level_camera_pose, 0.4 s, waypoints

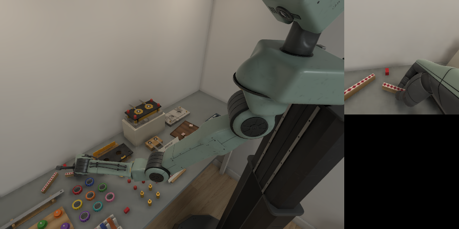R -479 900 605, -40 92 -6, -16 0 99, 0, tips 19 41 148, 22 67 150, 8 52 86, -13 48 76. Base. Camera 931, 3 62 79, 100 -5 0
R380725401460592494484500599000t500500500i500500500m500500500r500500500 B500500500

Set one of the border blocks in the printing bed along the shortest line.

R384706404457590499494498600000t501512497i502488496m500500493r500501495
